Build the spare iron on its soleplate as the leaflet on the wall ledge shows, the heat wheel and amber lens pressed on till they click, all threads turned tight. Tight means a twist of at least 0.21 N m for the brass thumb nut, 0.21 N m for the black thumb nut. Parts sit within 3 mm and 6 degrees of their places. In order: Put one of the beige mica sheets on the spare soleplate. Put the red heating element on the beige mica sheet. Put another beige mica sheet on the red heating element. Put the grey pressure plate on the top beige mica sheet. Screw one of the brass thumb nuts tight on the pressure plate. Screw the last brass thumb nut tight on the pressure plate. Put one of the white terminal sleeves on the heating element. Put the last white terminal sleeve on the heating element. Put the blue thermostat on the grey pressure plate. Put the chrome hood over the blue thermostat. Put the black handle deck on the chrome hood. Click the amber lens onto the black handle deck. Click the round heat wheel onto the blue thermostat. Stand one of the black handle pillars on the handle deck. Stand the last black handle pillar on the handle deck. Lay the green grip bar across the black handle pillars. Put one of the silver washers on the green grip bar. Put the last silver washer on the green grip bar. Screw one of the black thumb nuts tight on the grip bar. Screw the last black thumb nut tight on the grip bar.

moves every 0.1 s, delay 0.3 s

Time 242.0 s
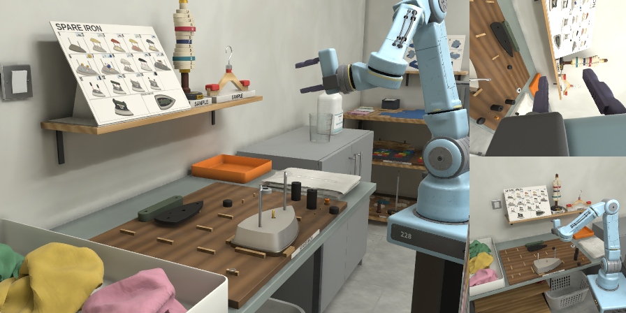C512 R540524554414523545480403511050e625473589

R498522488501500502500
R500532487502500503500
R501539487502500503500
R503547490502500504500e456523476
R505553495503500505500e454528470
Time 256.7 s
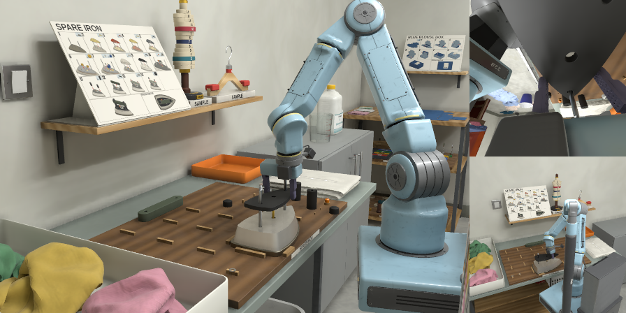C512 R537597562509599515414500551064e581484573

R500513499
R501505500500500500510
R500501500500500500507
hold
R500501500
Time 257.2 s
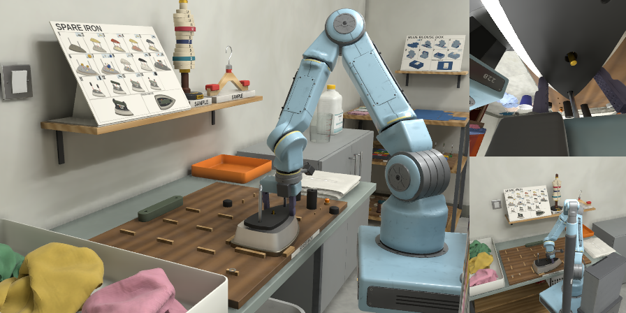C512 R536608562508599515414499551064e571490578

hold
hold
R501483499e515491495
R502465499e532480485
R502451500e542473474
R500445501e545473467
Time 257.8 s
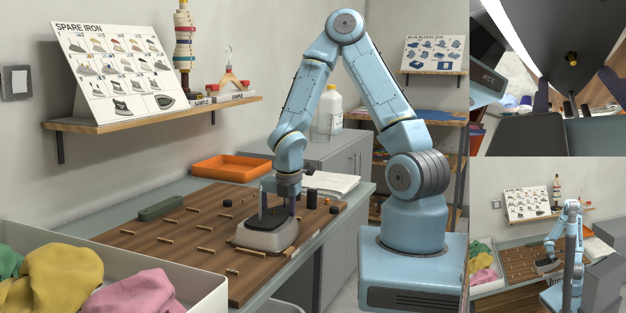C512 R536608562508599515414499551071e571490578

R502449505500501499500e540477465
R504453510501503499500e534482463
R507465522503507498460
R513482540505512496460
R519499552505515495460
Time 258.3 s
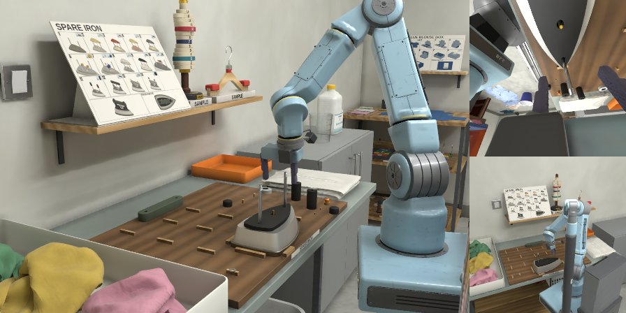C512 R537583563509598516414499551071e592477563

R522514552505513496460
R524523548504510496500e500512535
R526529545503508497500e502514538
R528532543502506498500e503515536
R529534540502504498500e504517535
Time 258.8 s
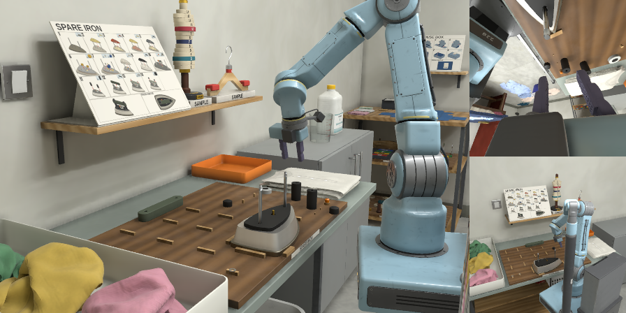C512 R546576584518596520426500568034e598476560

R529535538502502499500e506519535
R529536537501501500500
R529537536501501500500
R528536535501501499500
R524533530
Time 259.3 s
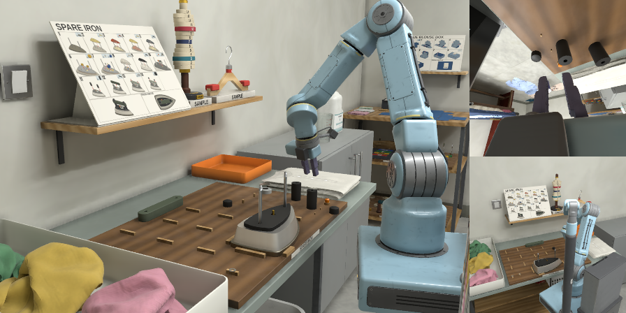C512 R561593607524595521434500575021e601485580

R518529523501501500500e507522526
R510521513
R504509505
hold
hold
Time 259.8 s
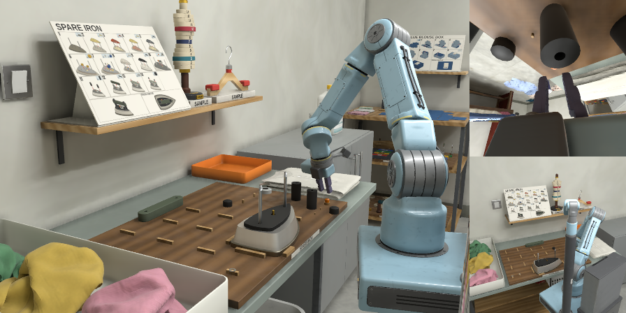C512 R575612624526594522436500577021e605497597

hold
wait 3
R499504501
R499507501
R499510501
R500511500
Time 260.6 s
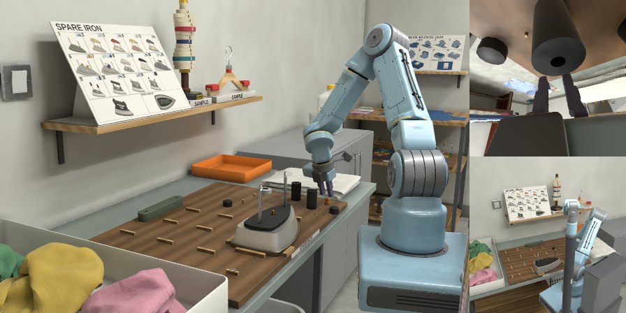C512 R576614625526594522436500577021e605498599

R500509500
R500504501500499500479
hold
R499500501
hold
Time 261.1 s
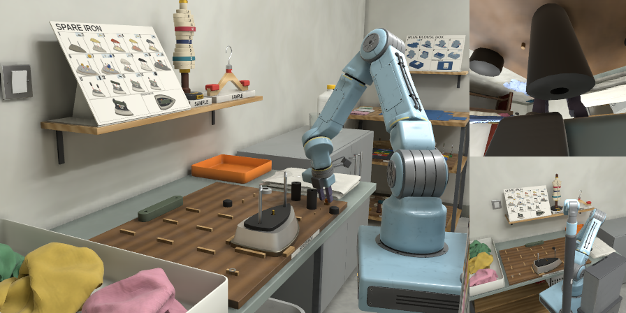C512 R576619625526594522436500577021e604502602

hold
hold
hold
hold
R500481500
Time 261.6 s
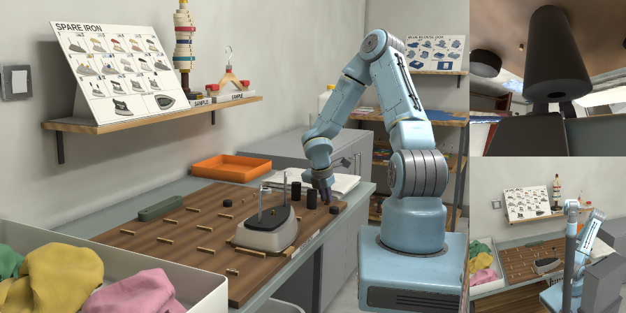C512 R575619626526594522435500576012e603502602

R498463498500502500500
R485458487500514499500e499477474
R470463477499526499500
R458472469499530499500
R453480464500529499500
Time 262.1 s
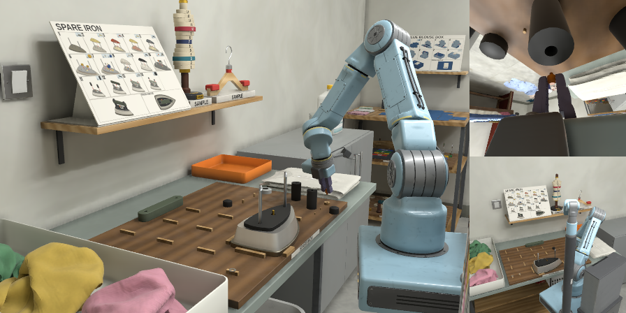C512 R575609625526594522438499579012e605496596

R451486463500527499500e469502498
R452488461499526500500e471505500
R454492458499524500500e471505498
R457495455500521499500e470506496
R462498451500517499500e471505494
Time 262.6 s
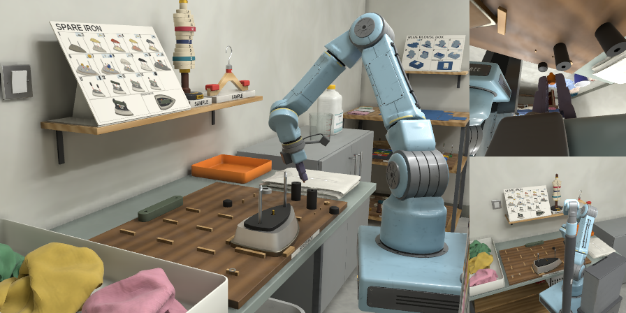C512 R553597609534594507482499598012e592492590

R467501447500513500500e471504492
R473506444500509500500e471504491
R478509444499505500500e471506490
R478510443499504500500e469508489
R477511446500505500500e467510488
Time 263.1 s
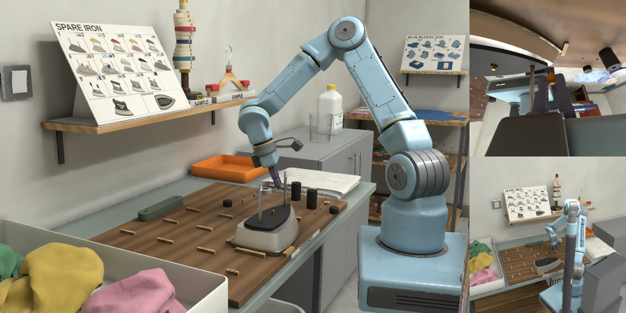C512 R529595580534594494520499598012e576495587

R478511456500507500500e470511490
R480509468500508500500e476510493
R488504484500506500500
R496501495
hold
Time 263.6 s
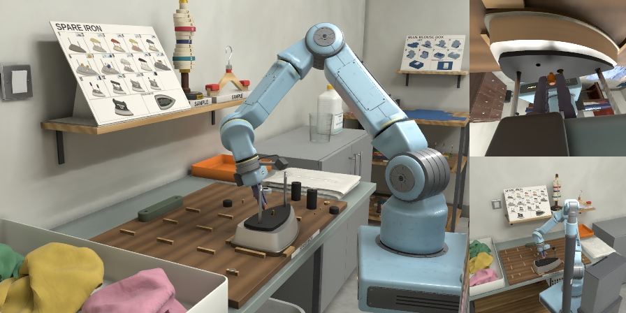C512 R518600554533594490529500596012e559499581

hold
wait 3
R500501500
R501504501500500501500
R501506501
R501506501500500501500
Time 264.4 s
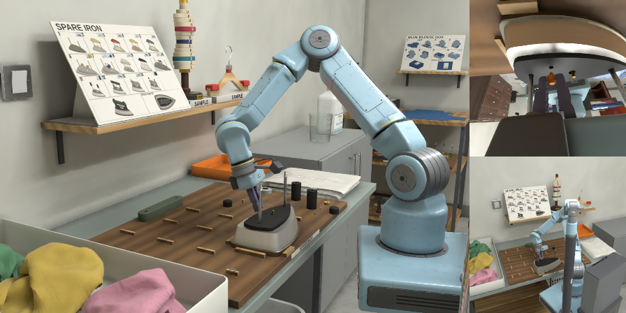C512 R514601550532594488534500594012e555501580

R500506500
R500505500
R500505500
R500504500
R500502500
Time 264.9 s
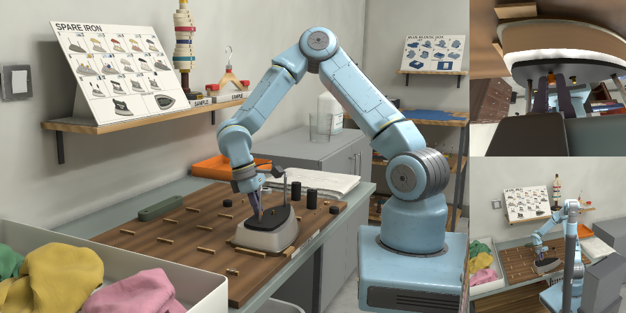C512 R515604550531594488534500594012e554502581

R500500500
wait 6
R500503500
R500505500
R500507500
R500510500
R500500500500500500500
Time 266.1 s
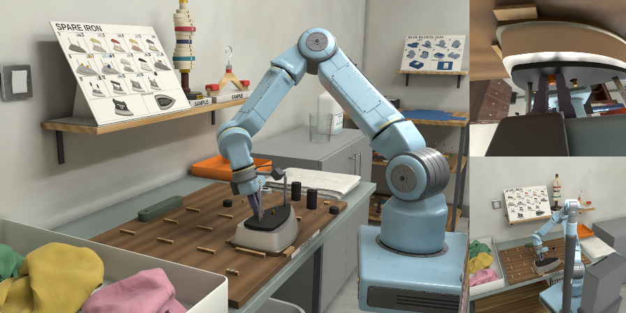C512 R515605550531594488534500594012e554502581

hold
hold
hold
hold
hold
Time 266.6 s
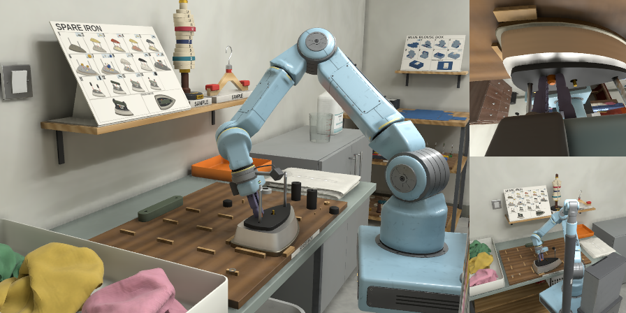C512 R515605550531594489534500594012e554502581

hold
R500498500
hold
hold
hold
hold
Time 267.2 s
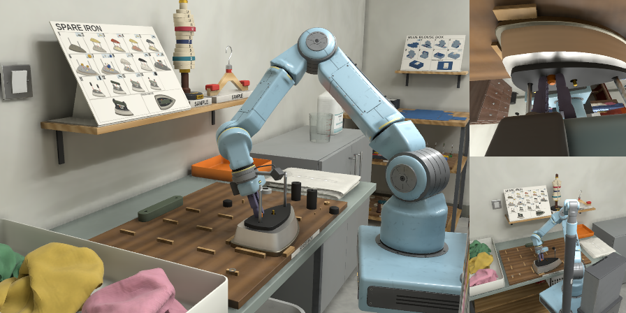C512 R515605550531594489534500594012e554502581

hold
hold
hold
R500500500
R500501500500500500510
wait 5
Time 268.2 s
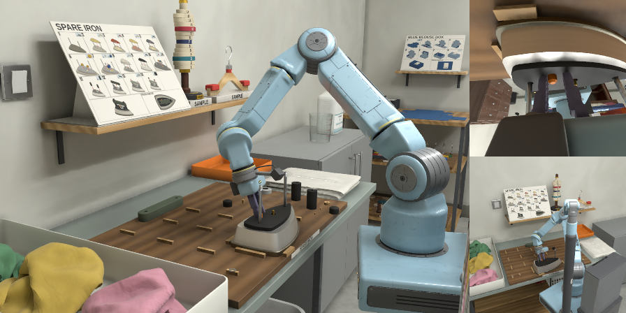C512 R515605550531594488534500594022e554502581

R499489499
R499480504
R503485535
R506497567500499500527e524502525
R507505575e521509530
R506508564e515511525
R505510560500500500500
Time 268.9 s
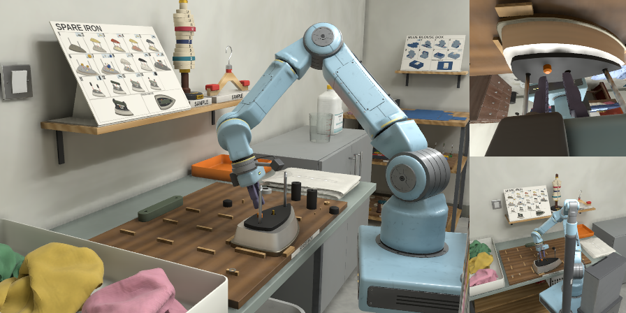C512 R515599556531594489534500594022e558499581

R505512560
R506513560
R506512559e507519522
R505512559e506522523
R505513559
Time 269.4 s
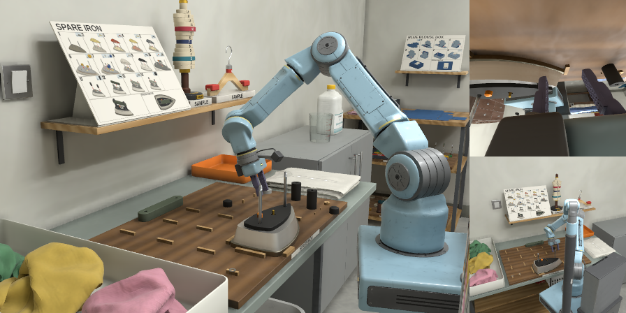C512 R519603593531594488534501594049e567505595

R506513559500500500500
R506512559
R505511560
R504510556e497531517
R504509549
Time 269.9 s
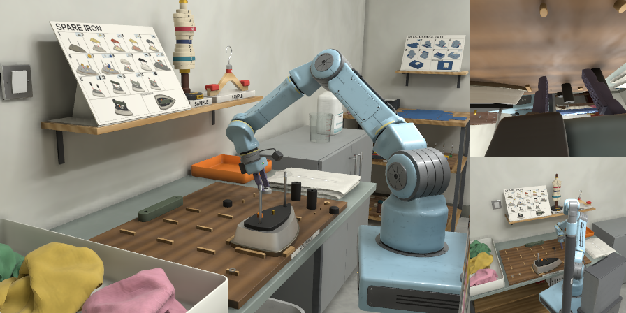C512 R523610625532594488534501594049e569517606

R503507537
R501503520
hold
hold
hold
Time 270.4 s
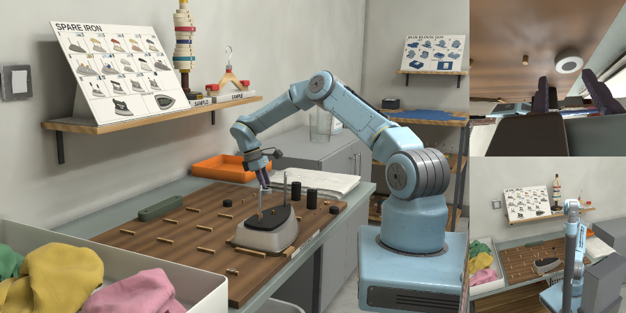C512 R526615653532594488534501594049e567532614

hold
hold
hold
R500506500
R500511500
R500512500
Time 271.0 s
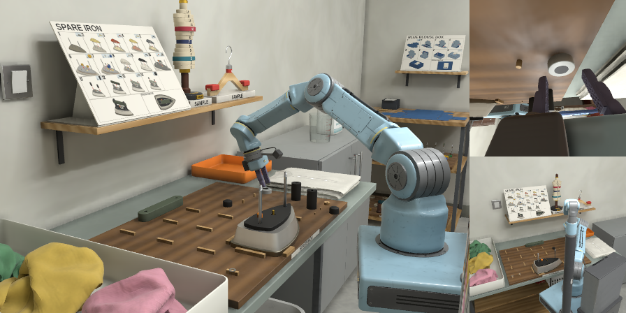C512 R526615655532594488534500594049e567533614

R500511500
R500507500
R500504501500500500460
R500501501500500500460
R500500501500500500460
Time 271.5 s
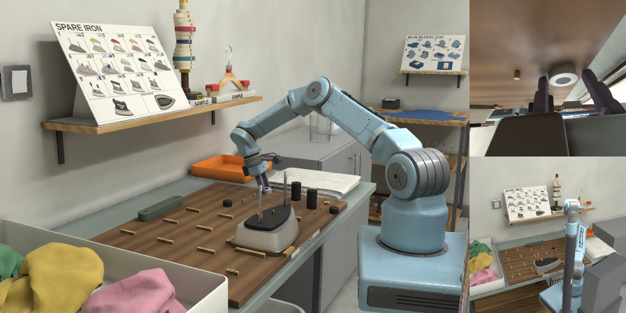C512 R526620655532594488534500594049e566536615

R500500500500500500460
R500500500500500500490
R500500500500500500490
R500500500500500500490
hold
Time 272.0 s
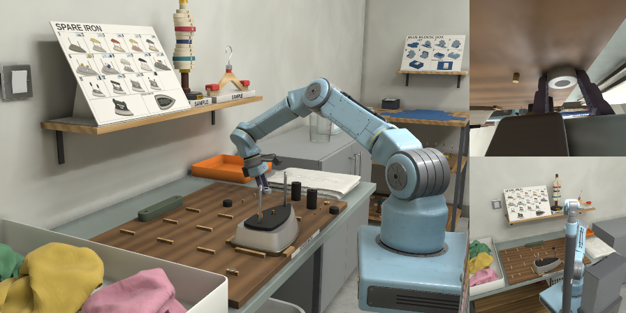C512 R526621655532594488534500594040e566537615

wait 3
R500491500
R500483496
R499483474e508476493
R499488450e511467489
R499489440e509465484
R498488440e505468482
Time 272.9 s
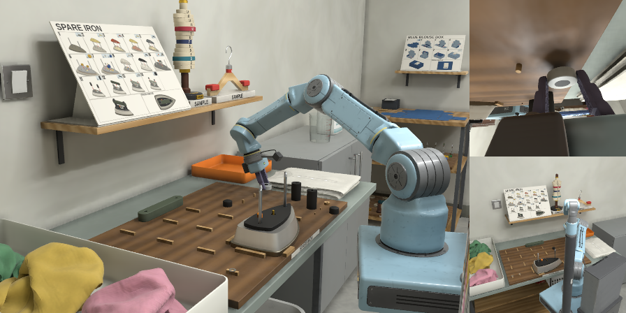C512 R526616653532594488534500594040e567534614

R497487442e503471482
R498486442e501474482
R498487442e500476481
R498487443e498478481
R497487443e496480480
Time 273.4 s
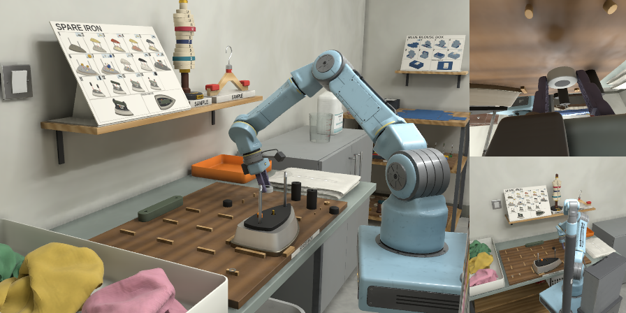C512 R524610622532594489534500594040e570517606

R497487443e495482479
R498487443e494483479
R498487444500500499500e493484479
R497488443e491487478
R497492443e489490479
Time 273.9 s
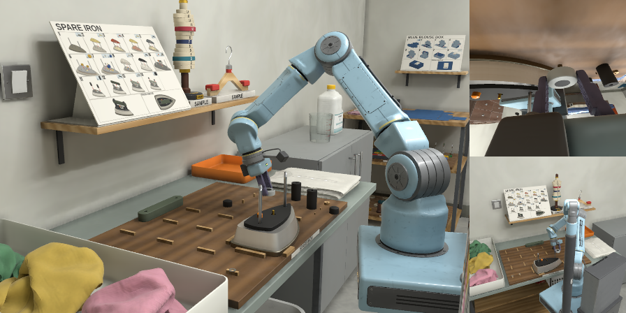C512 R523604593532594489534500594040e569504595

R498496446e487493481
R498502457
R498505469
R499503484
hold
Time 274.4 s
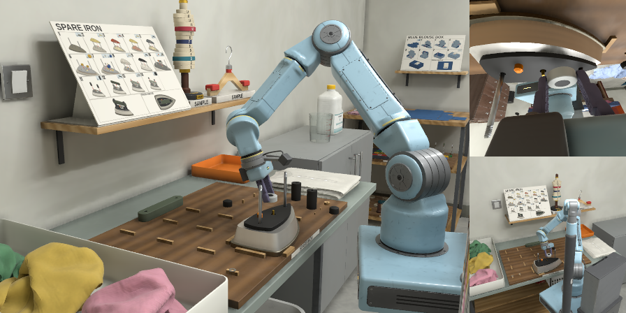C512 R521599560532594489533499594040e564497583

hold
R500500500
hold
hold
hold
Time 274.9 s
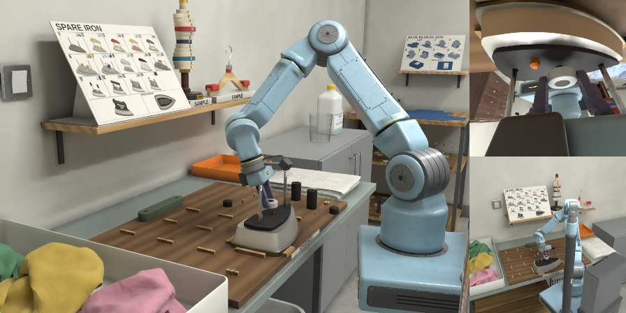C512 R520600554532594489534500594040e561497581

R501500500
R503501500
R505501499
R505501498
R504501498
R503503499
R502505500
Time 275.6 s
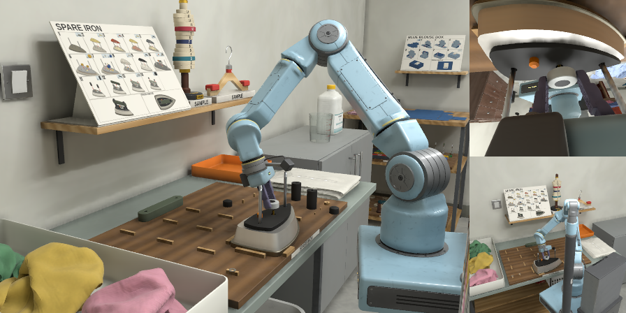C512 R522600553532594489534500594040e561497581

R500506500
R499506500
R500505500
R500505500
R500506500
